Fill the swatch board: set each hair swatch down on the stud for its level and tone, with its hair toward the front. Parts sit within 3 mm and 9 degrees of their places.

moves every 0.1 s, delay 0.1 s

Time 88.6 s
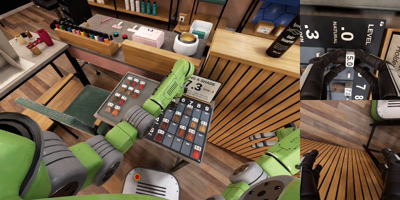C556 R634652289500600500402500519126t518426647i518574647m482574647r482426647e571611251 L533664359500600500540500592016t519516647i518484647m482483646r482516646e485609299 E510556

Lt500502500i500497500m500499500
hold
L499495500t500501500r500501500
L499489500m500499500
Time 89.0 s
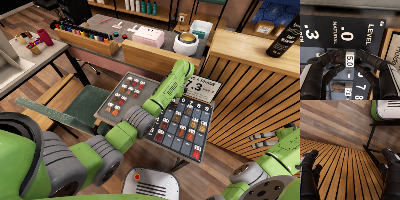C556 R634652289500600500402500519126t518426647i518574647m482574647r482426647e571611251 L533663359500600500540500592022t519519647i518481647m482481646r482518646e485609299 E510556

L492484502
L480482505
L466485509
L456492513
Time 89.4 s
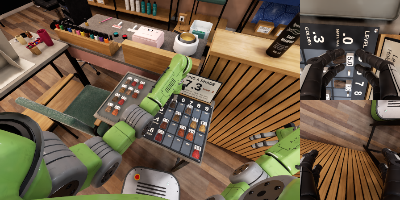C556 R634652289500600500402500519126t518426647i518574647m482574647r482426647e570611251 L528657361500600500540500592023t519519647i518481647m482481646r482519646e483607300 E510556

L450498515
L448500516e477499503
L448500515
L449499515
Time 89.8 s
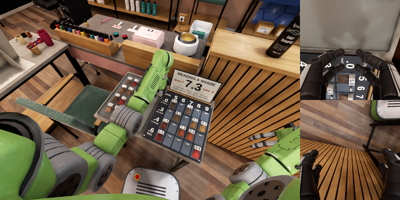C556 R634652289500600500402500518126t518426647i518574647m482574647r482426647e571612251 L508657368501600500540500592023t519519647i518481647m482481646r482519646e474609300 E510556

L449500515
L449499516
L452501514
L458503512
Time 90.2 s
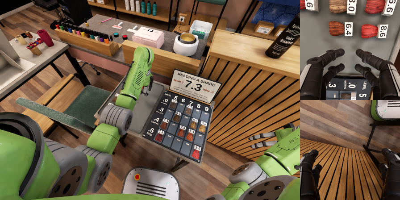C556 R634653289500600500402500518126t518426647i518574647m482574647r482426647e571612251 L487657374501600500540500592023t519519647i518481647m482481646r482519646e465608302 E510556

L468506509501501501500
L481509505
L491508502
hold
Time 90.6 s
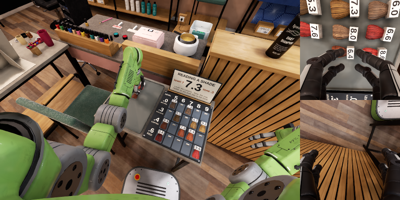C556 R634653289500600500402500518126t518426647i518574647m482574647r482426647e571612251 L475660378500600500541500591023t519519647i518481647m482481646r482519646e459609303 E510556

hold
hold
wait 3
L500500498
hold
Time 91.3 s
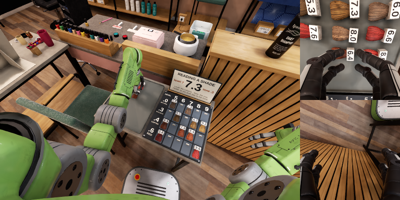C556 R634653289500600500402500518126t518426647i518574647m482574647r482426647e571612251 L475661378500600500541500591023t519519647i518481647m482481646r482519646e459610303 E510556

hold
hold
L498500501
L497502502500499500500
L497505501
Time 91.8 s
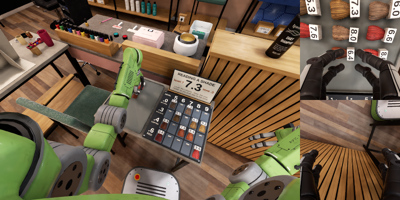C556 R634653289500600500402500518126t518426647i518574647m482574647r482426647e571612251 L475661378500600500541500591023t519519647i518481647m482481646r482519646e459610303 E510556

L499507500
L499507499
L499506499
L499506499
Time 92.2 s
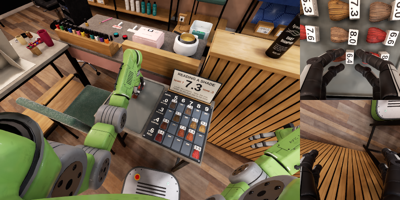C556 R634653289500600500402500518126t518426647i518574647m482574647r482426647e571612251 L475664379500600500540500592023t519519647i518481647m482481646r482519646e459611303 E510556

L500504499
hold
L499500499
hold
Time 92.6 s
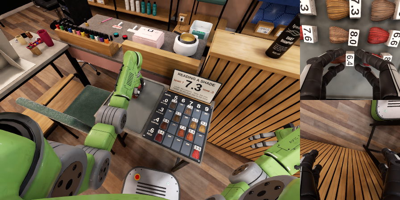C556 R634653289500600500402500519126t518426647i518574647m482574647r482426647e571612251 L475666379500600500540500592023t519519647i518481647m482481646r482519646e459612303 E510556

hold
Lt500497500i500503500m500502500r500498500
Lt500495500i500505500m500504500r500495500
hold
Lt500499500i500502500m500501500r500499500
Lt500498499i500504498m500503499r500497499
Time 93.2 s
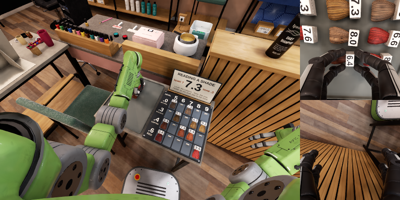C556 R634653289500600500402500519126t518426647i518574647m482574647r482426647e571612251 L475666379500600500540500592015t519515647i518484647m482483646r482516647e459612303 E510556

hold
L499499499t500497499i500504499m500503499
L499493499
L500486498
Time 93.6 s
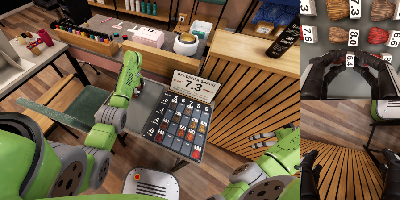C556 R634653289500600500402500519126t518426647i518574647m482574647r482426647e571612251 L475666379500600500540500592013t519515646i518486646m482484646r482515646e459612303 E510556

L506478493
L513475485
L523481474
L531491466
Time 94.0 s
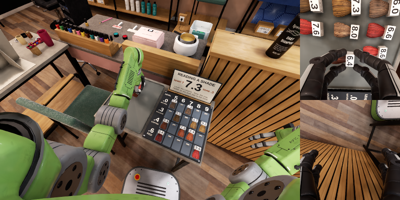C556 R634653289500600500402500518126t518426647i518574647m482574647r482426647e571612251 L477658376500600501540499592013t519514646i518486647m482484646r482515646e460609301 E510556

L536498461499501500500
L536500461
L536500461
L536500461
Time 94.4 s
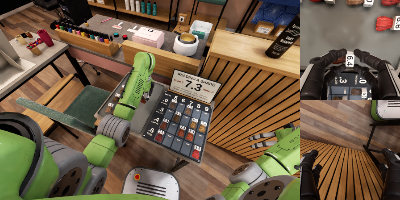C556 R634653289500600500402500519126t518426647i518574647m482574647r482426647e571612251 L491655361500600501541499591013t519514646i518486647m482484646r482515646e464612291 E510556

L536500461499501499500
L536500461
L535500461
L535500461
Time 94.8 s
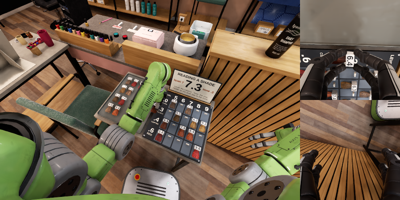C556 R634653289500600500402500518126t518426647i518574647m482574647r482426647e571612251 L507656345500600501542499591013t519514646i518486647m482484646r482515646e467614282 E510556

L536500461499501500500
L535500462
L530504467
L523509474
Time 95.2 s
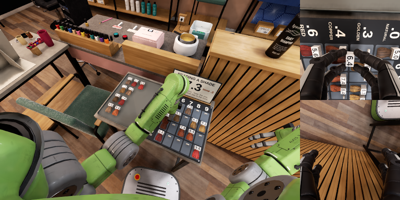C556 R634653290500600500402500518126t518426647i518574647m482574647r482426647e571612251 L520656331499600500542500591013t519514646i518486647m482484646r482515646e471615276 E510556

L513512484
L505512493e500505497
L500507498
L499502499
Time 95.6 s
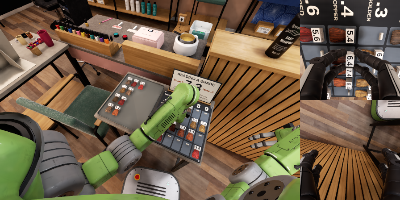C556 R634653290500600500402500519126t518426647i518574647m482574647r482426647e571612251 L529660322499600500542500591013t519514646i518486647m482484646r482515646e472618274 E510556

L499500499
hold
hold
L498501499500499500500
L498503499500498500500
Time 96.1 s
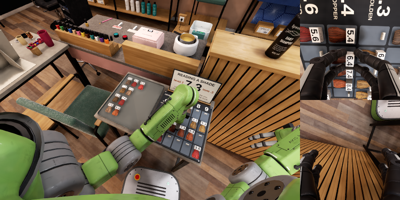C556 R634653290500600500402500519126t518426647i518574647m482574647r482426647e571612251 L529661322500600500542500591013t519514646i518486647m482484646r482515646e472619274 E510556

L498504500500498500500
L499504500
L499505499
L499505499
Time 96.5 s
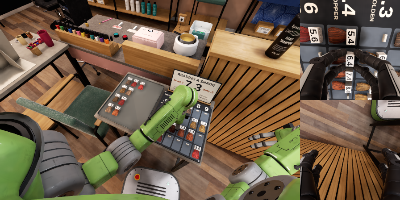C556 R634653290500600500402500519126t518426647i518574647m482574647r482426647e571612251 L529663322500600500540501591013t519514646i518486647m482484646r482515646e472620274 E510556

L499503499
hold
hold
Lt500499500i500501500m500501500r500499500
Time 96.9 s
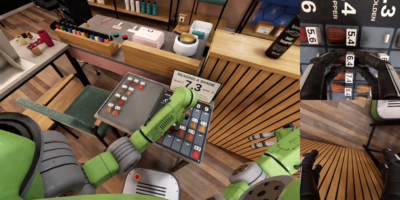C556 R634653290500600500402500519126t518426647i518574647m482574647r482426647e571612251 L529665322500600500540500591013t519514646i518486647m482485646r482515646e472620273 E510556

Lt500499500i500500501m500500501r500499500
Lt500501500i500499500m500499500r500501500
Lt500502500i500498500m500498500r500502500
Lt500503500i500497500m500497500r500503500
Li500497500m500497500r500503500
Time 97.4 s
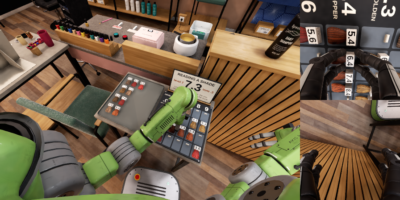C556 R634653290500600500402500519126t518426647i518574647m482574647r482426647e571612251 L529665322500600500540500591016t519516647i518484647m482483646r482516646e472620273 E510556

Lt500502500i500497500m500499500
hold
L499496500t500501500r500501500
L499489500m500499500
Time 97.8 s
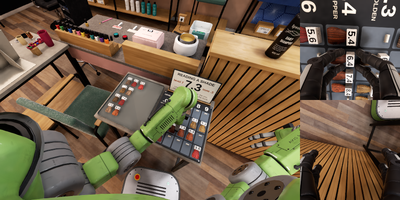C556 R634653290500600500402500518126t518426647i518574647m482574647r482426647e571612251 L529665321500600500540501591022t519519647i518481647m482481646r482519646e472621273 E510556

L492484502
L479482505
L465486510
L454493514
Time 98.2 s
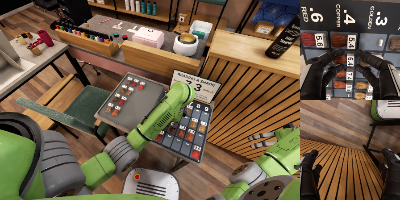C556 R634653290500600500402500518126t518426647i518574647m482574647r482426647e570612251 L523658323500600500540500591022t519519647i518481647m482481646r482519647e470618273 E510556

L449498516
L447500516
L447500517
L447500517
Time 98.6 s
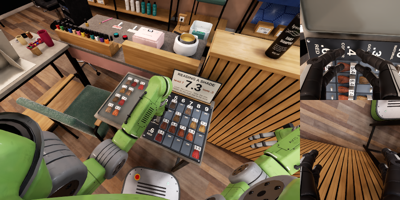C556 R634653290500600500402500518126t518426647i518574647m482574647r482426647e571612251 L503657330501600500540500592022t519519647i518481647m482480646r482519647e461617270 E510556

L447499516
L447500516
L447500516
L447500517
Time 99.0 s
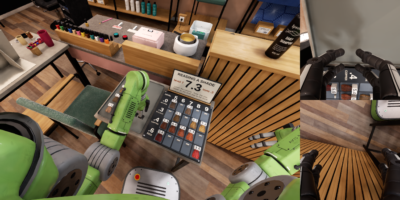C556 R634653290500600500402500519126t518426647i518574647m482574647r482426647e571612251 L484657336501600500540500591022t519519647i518481647m482480646r482519647e455616268 E510556

L447500517
L448500516
L451501515
L456503514
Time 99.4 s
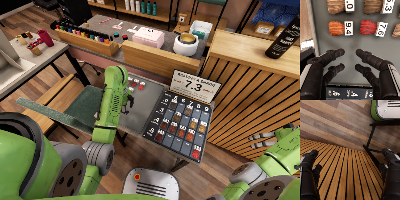C556 R634653290500600500402500519126t518426647i518574647m482574647r482426647e571612251 L460657344501600499540500591022t519519647i518481647m482480646r482519647e451614270 E510556

L467506510
L480509506
L491508502
L497504500
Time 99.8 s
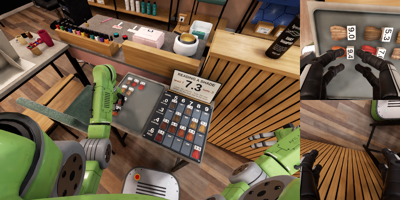C556 R634653290500600500402500519126t518426647i518574647m482574647r482426647e571612251 L448661348500600499540501591022t519519647i518481647m482480646r482519647e449615273 E510556

L499500499501500500500
hold
hold
L499504500500498500500
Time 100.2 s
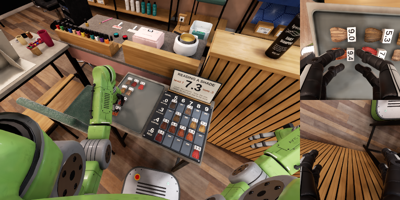C556 R634653290500600500402500519126t518426647i518574647m482574647r482426647e571612251 L447661348500600500540500591022t519519647i518481647m482480646r482519647e448615273 E510556

L499508501500496500500
L499510501
L499509500
L500506499
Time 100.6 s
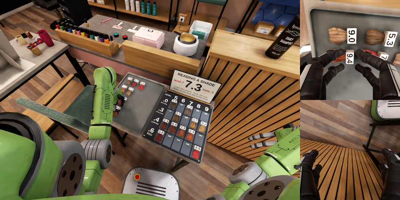C556 R634653290500600500402500518126t518426647i518574647m482574647r482426647e571612251 L447664349500600500537500593022t519519647i518481647m482480646r482519647e448617274 E510556

L499504499
L499502499
hold
L500500499
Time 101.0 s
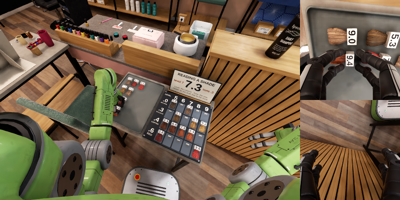C556 R634653290500600500402500519126t518426647i518574647m482574647r482426647e571612251 L447666349500600500537500593022t519519647i518481647m482480646r482519647e448618273 E510556

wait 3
Lt500496500i500505499m500503500r500496500
Lt500495500m500504500r500495500
Li500504500m500504500
Lt500498499i500503499r500498499
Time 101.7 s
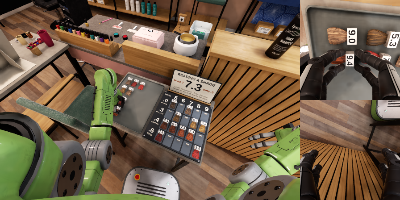C556 R634653290500600500402500518126t518426647i518574647m482574647r482426647e571612251 L447666349500600500537500593016t519516647i518484646m482482646r482517647e448618273 E510556

L499497499t500498499i500504499m500502499r500498499
L499490499t500497499i500505499m500503499r500497499
L503483498
L514476494
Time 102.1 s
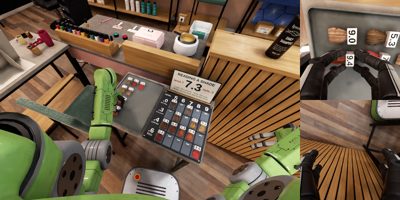C556 R634653290500600500402500518126t518426647i518574647m482574647r482426647e571612251 L447664349500600500537500593014t519515646i518485647m482485646r482515646e448617273 E510556

L527476489
L540485484
L548495481
L552499480
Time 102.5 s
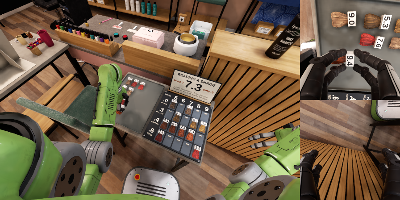C556 R634653290500600500402500519126t518426647i518574647m482574647r482426647e571612251 L458656345500600500537500593013t519515647i518485647m482485646r482514646e451614271 E510556

L553500480500501499500
L553500480
L552500480499501499500
L553499480
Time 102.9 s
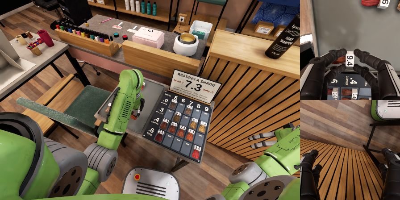C556 R634653290500600500402500519126t518426647i518574647m482574647r482426647e571612251 L480656337499600501538499592013t519515647i518485647m482485646r482514646e454616267 E510556

L553500480500501499500
L553499480500501499500
L552500479
L552499479500501499500
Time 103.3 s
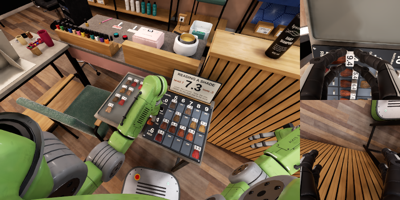C556 R634653290500600500402500519126t518426647i518574647m482574647r482426647e571612251 L502656328499600500539500592013t519515647i518485647m482485646r482514646e459617269 E510556

L553499480500501499500
L553499480
L553500480500501498500
L552499480500502498500
